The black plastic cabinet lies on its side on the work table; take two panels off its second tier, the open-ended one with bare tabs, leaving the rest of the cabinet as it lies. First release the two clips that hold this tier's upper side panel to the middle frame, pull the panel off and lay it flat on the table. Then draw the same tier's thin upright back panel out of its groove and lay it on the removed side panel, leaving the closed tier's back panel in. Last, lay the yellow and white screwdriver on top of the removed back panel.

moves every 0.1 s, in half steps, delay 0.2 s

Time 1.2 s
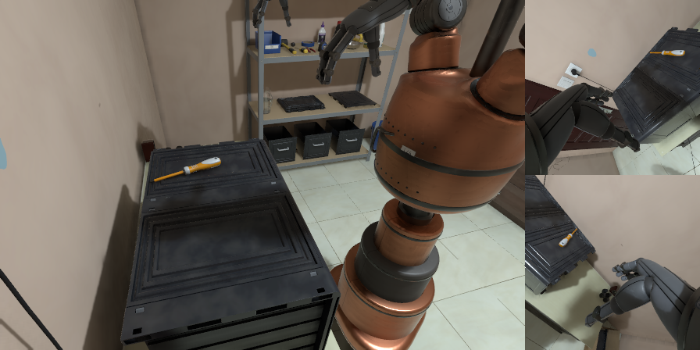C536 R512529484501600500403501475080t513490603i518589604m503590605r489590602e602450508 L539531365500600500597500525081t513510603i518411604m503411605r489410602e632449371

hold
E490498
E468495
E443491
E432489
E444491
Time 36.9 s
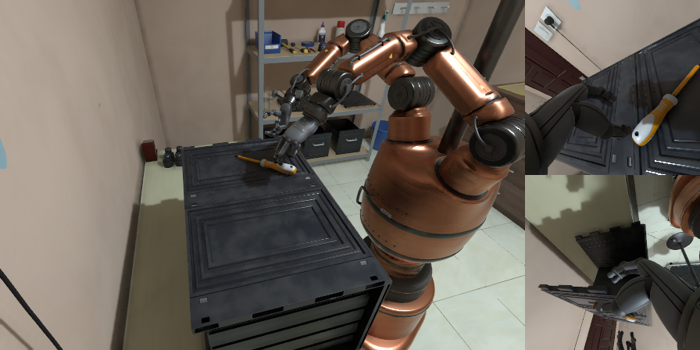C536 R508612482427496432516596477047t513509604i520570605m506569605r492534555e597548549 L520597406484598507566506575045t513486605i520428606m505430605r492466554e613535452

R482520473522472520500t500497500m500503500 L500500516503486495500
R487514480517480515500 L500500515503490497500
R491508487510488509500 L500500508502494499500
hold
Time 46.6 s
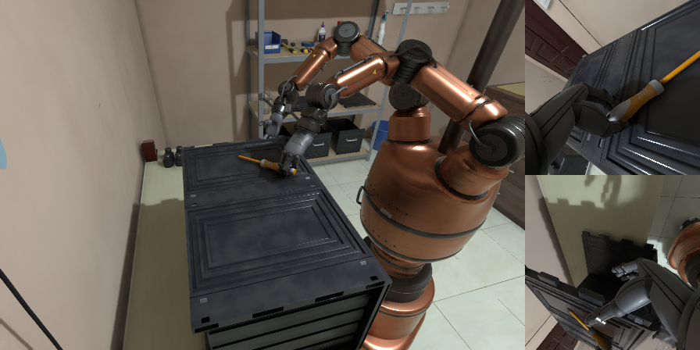C536 R503618474449500414500600500080t512490603i518587605m503589605r490590602e584549541 L521610411487599507550500587023t513480605i520444605m505444605r492464547e610550460

Rt500515501i500489500m500487500r500489500 L505454483486512498500
Rt500505500i500496500m500489500r500489500 L506454469476522498500
Rt500504500i500494500m500495500r500495500 L509454459468530496500
R499498496t500502500i500499500m500500501r500494500 L510454453464534495500
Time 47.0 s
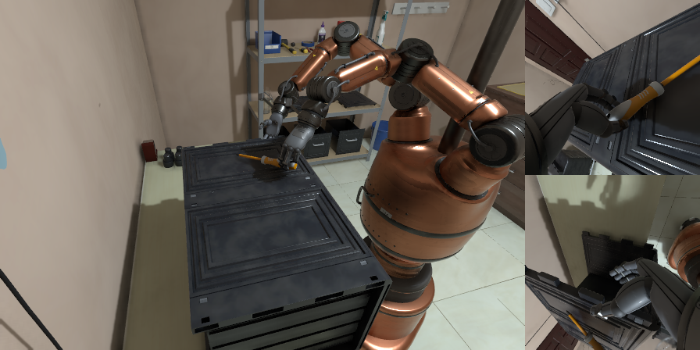C536 R503618474449500414500600500060t512504604i517576605m503578605r490579602e584549541 L522604409488599504553503585023t513480605i520444605m505444605r492464547e611549460

R492498481t501512499i500494500m500499500e486494484 L510454453464534495500
R484500467t500501500i500499500m500499500e473492470 L507454456464534497500
R475498454t501512499i500492500m500495499e467492462 L505454464462536496500
R472498451t500497500i501500500m500499500r500499500e464494457 L505456472462536494500
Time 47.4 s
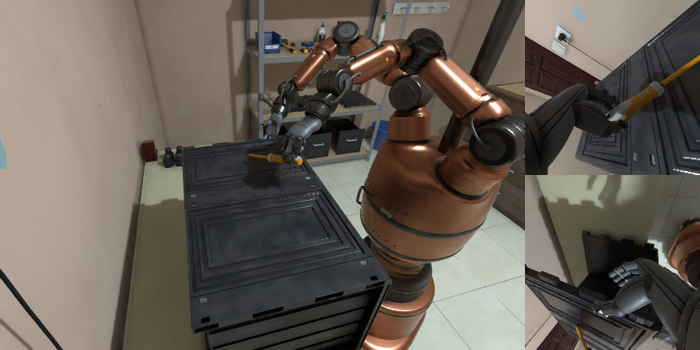C536 R502618473449500414500600500051t513509604i517572605m503574606r490572602e583549539 L524594399490598482572520567023t513480605i520444605m505444605r492464547e614542458

R474498456i500499500m500498500e468494458 L506456479462534494500
R477498461t500496500i500501500m500497500r500498500e472494464 L505456481462534496500
R481500462t500498500i500499500m500497500e474496464 L506458485464534497500
R481500464t500501500i500498500m500497500r500497500e476498465 L506460491464534495500
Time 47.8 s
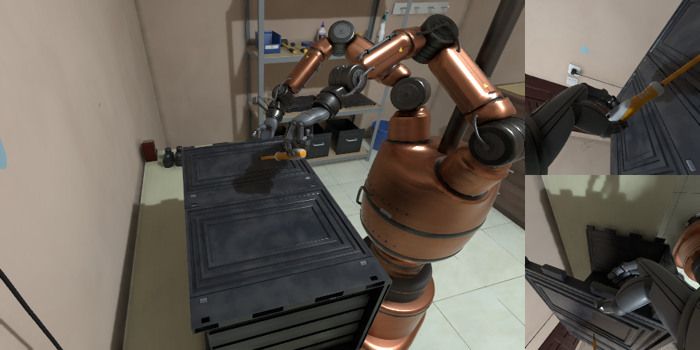C536 R497618463449500414500600500044t513513604i518569605m503571605r490570602e576547531 L524585392485590459587532538023t513480605i520444605m505444605r492464547e619533455

R482500466t500507500i500496500m500499500e478498465 L506462500462534494500
R483498471t500501500i500499500e481496468 L507466504466532495500
R490498483m500499500 L505480505478520498500
L502492501492508500500
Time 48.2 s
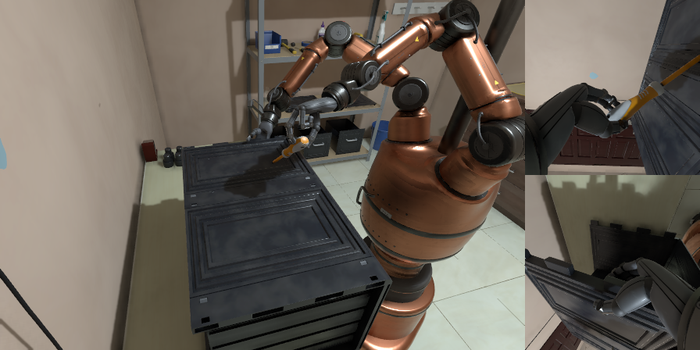C536 R492618456449500414500600500042t513512604i518567605m503567605r490568602e571547524 L525575390475576440594535505023t513480605i520444605m505444605r492464547e626524449

Le504488486
hold
L502500499e503490488
Rt500503500i500496500m500497500r500496500 L502498501e504490486
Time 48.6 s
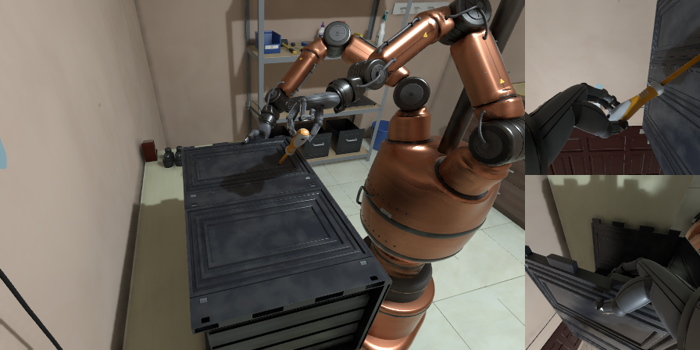C536 R491618454448500414500600500041t513512604i518567605m503567605r490567602e569546521 L525573390469570436594534492023t513480605i520444605m505444605r492464547e628520446

Rt500505500i500495500m500495500r500495500 L505488503488512497500e514474471
Ri500495500r500495500 L508476508472526495500e525460451
Rt500504500i500495500m500495500r500495500 L513474514464534495500e534456443
Rt500504500i500495500m500495500r500495500 L516480519464536497500
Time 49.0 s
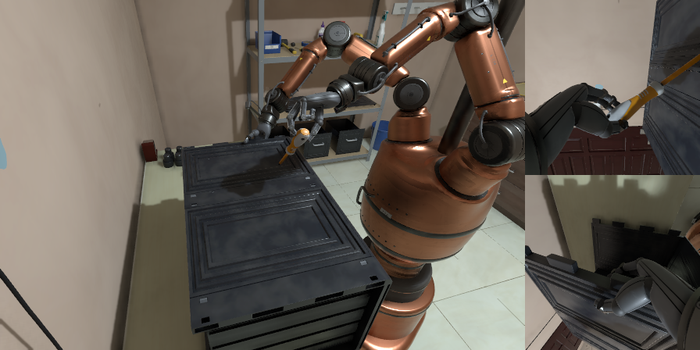C536 R491618454448500414500600500037t513514604i518564605m503564605r490564602e569546521 L526572390468569435594533488023t513480605i520444605m505444605r492464547e629517442

Ri500495500m500495500r500495500 L518486525464536497500
Rt500503500i500495500m500495500r500495500 L521492528464534495500t502474491m500513494e531474454
Rt500503500i500495500m500495500r500494500 L522494526466532495500
Rt500504500i500495500m500495500r500494500 L521496524470528496500
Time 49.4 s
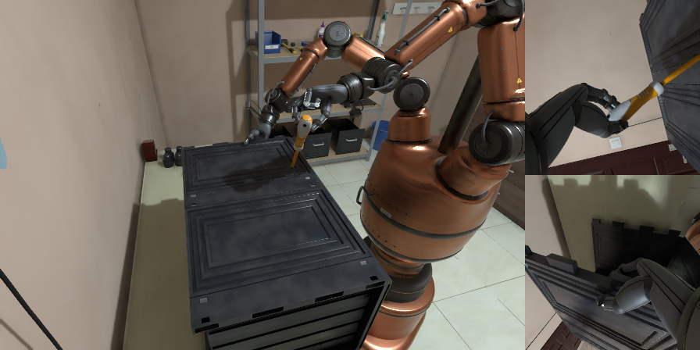C536 R491618453448500414500600500026t513519604i518558605m503558605r490558602e569546521 L528567394452551429587523457023t513480605i520444605m505444605r492464547e637509431

Rt500499500i500494500m500495500r500494500 L516498519476522496500
Ri500494500m500495500r500494500 L511498513482516497500
Ri500494500m500495500r500494500 L505498505490510499500
Rm500495500r500499499 L501498502
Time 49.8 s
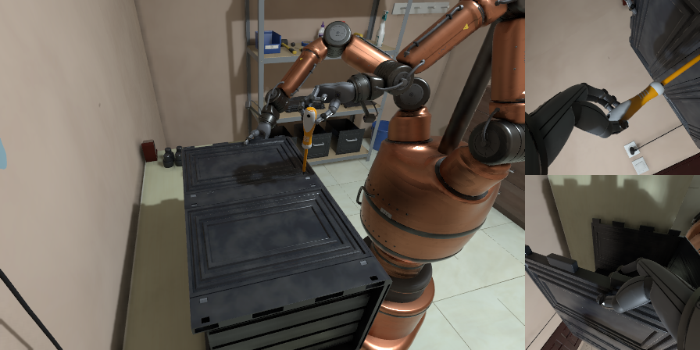C536 R491618453448500414500600500019t513520605i518552606m503552605r490552602e569546521 L532566399438537431577508436023t513480605i520445605m505444605r492464547e642505424

Rt500506499i500496498m500499499r500498499
Rt502525493i499487494m500495497r500496498
Rt504539483i499479489m501490494r500494498
Rt506543476i498475486m501487493r501493497 L502500499
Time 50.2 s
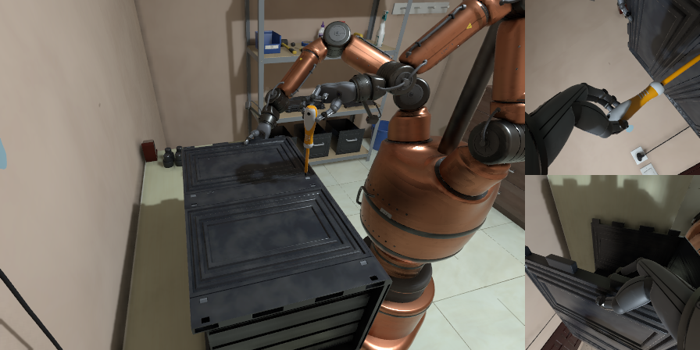C536 R491619454448501414500600500017t513519604i518548606m503549606r490549602e569547521 L532565400435534432574504432023t513480605i520445605m505444605r492464547e642505423

R502498499t506542477r501492497
R502496499t506542476i499473485m500486493
hold
hold
hold
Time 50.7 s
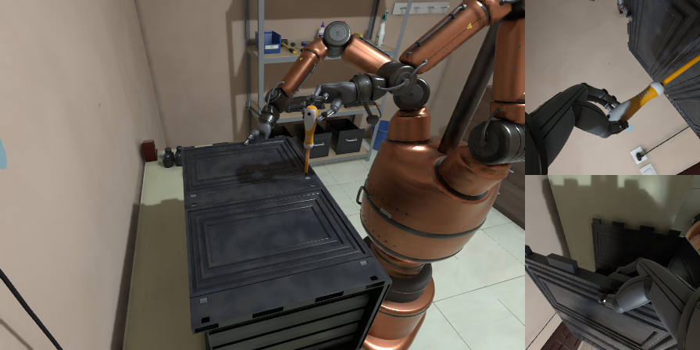C536 R491618453448501414500600501013t513523604i518548605m503549605r490549602e569546521 L532565400435534432574505433023t513480605i520445605m505444605r492464547e642505423

R501500502 L508502508
R501502504 L512506516
L512508518
L509508515
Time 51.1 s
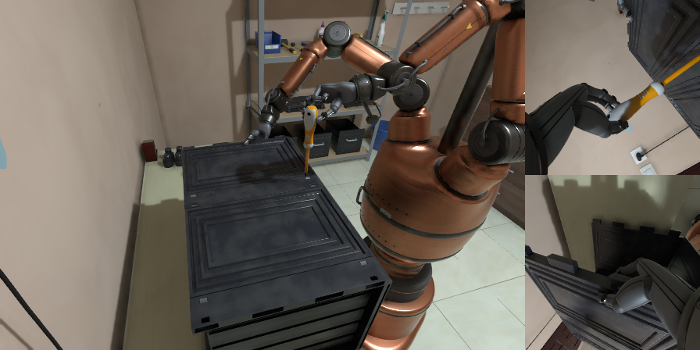C536 R491618454448500414500600501013t512522604i517548605m500548605r489549602e569546521 L533566401435534432574505433023t513480605i520445605m505444605r492464547e643505423

L506508510
L503508505
L501506502
hold
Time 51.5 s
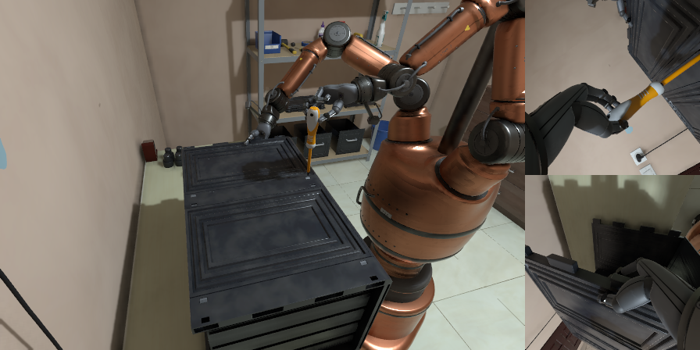C536 R491618454449500414500600500013t512522604i517548605m500548605r489548602e569547521 L535568404435534432574505433023t513480605i520445605m505444605r492464547e644506426

hold
hold
R501502504m504486492 L500502500
R501504504 L498504501
L498506501
